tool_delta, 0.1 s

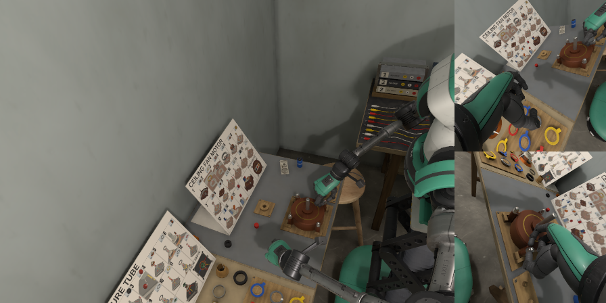R 245 1177 848, 1 100 1, -94 1 -35, 5, tips 18 32 107, 23 61 108, 6 44 66, -9 41 58, -22 40 53. L 55 1047 540, 16 98 8, 52 -1 -85, 31, tips 16 -15 107, 16 -78 108, 6 -44 75, -10 -40 66, -22 -39 59. Base. Camera 1235, -9 70 71, 99 13 0

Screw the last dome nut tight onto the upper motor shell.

R499501499499501448501t500500500i498501500m500500503r500500502l500500502 L500500500500500500501t500500501i500500501m499500500r500500500l500500500 B500500500
